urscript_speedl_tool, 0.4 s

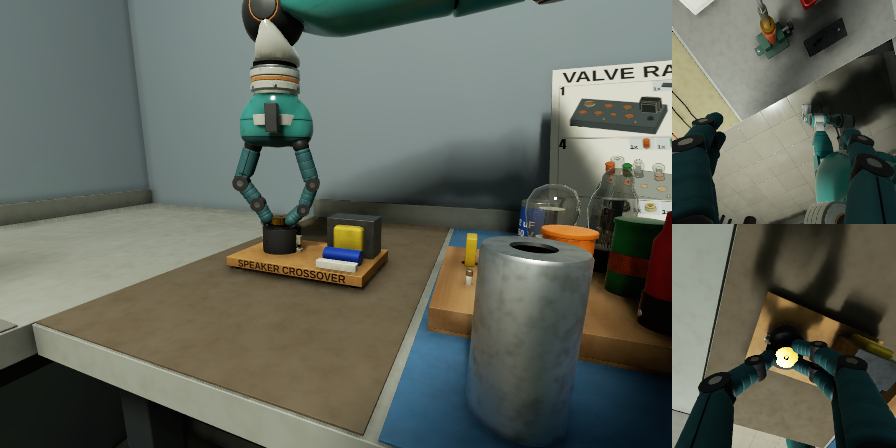R -75 78 432, -1 100 0, 100 1 4, 16, tips 0 -16 145, 12 16 146, -12 17 147. L -440 -150 -89, 0 100 0, 82 0 57, 126, tips 0 75 145, 12 -74 147, -12 -74 147. Base. Head -34 12. Camera 143, 0 21 98, 100 0 0

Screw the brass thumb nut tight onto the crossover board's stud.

speedl(in_tool([-0.001, 0.001, -0.001, 0.00, 0.01, -0.62]), a=5) # right
rq_move(210) # right
set_thumb([0.000, -0.021, 0.004]) # right
set_index([0.000, 0.020, 0.004]) # right
set_middle([0.000, 0.022, 0.003]) # right
speedl(in_tool([0.000, 0.000, 0.000, 0.00, 0.00, 0.00]), a=5) # left
rq_move(0) # left
set_thumb([0.000, 0.000, 0.000]) # left
set_index([0.000, 0.000, 0.000]) # left
set_middle([0.000, 0.000, 0.000]) # left
set_base([0.000, 0.000, 0.000])
set_head([0.00, 0.00])
